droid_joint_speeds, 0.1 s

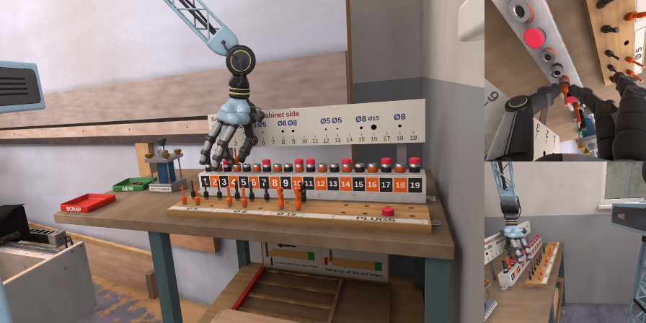R joints 12 59 -36 100 60 48 140, 609 -372 115, 7 17 -98, -72 69 6, 12, tips 0 -20 175, 30 95 176, 0 16 178, -30 95 176. Torso joints 677. Base. Camera -398 -556 311, 97 16 -20, 14 -98 -10

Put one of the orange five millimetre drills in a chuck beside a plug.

[-0.02, -0.10, -0.05, 0.06, -0.07, 0.05, 0.02, 0.80, 0.000, -0.045, 0.008, 0.000, 0.100, -0.060, 0.000, 0.043, 0.009, 0.000, 0.100, -0.060, 0.000, 0.000, 0.000, 0.00]
